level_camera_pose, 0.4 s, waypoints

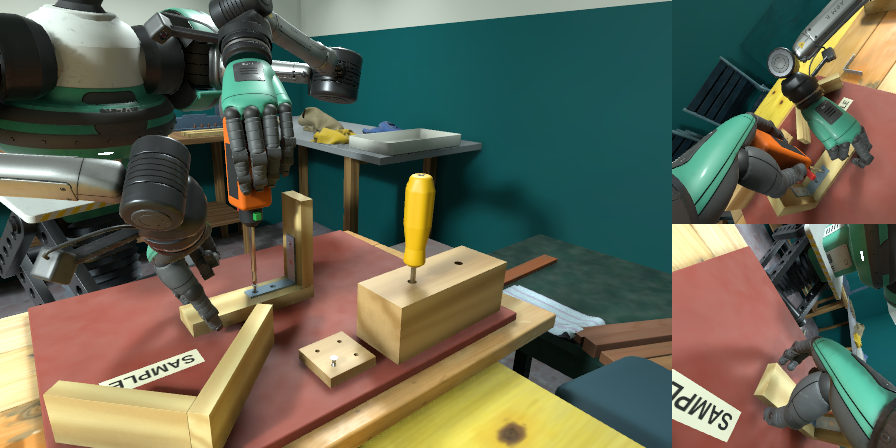R -166 278 480, 30 93 22, -59 0 81, 62, tips 15 8 125, 24 85 126, 6 85 125, -10 40 66, -21 39 59. L -108 122 521, 2 100 3, -24 -2 97, 32, tips 29 -27 123, 18 -77 125, 3 -71 125, -12 -68 122, -28 -71 109. Base. Camera 312, 0 33 94, 100 0 0
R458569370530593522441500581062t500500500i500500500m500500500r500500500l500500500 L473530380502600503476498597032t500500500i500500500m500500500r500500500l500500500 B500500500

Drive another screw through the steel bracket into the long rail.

L473530380502600503476498597017t497460480i501524494m502515494
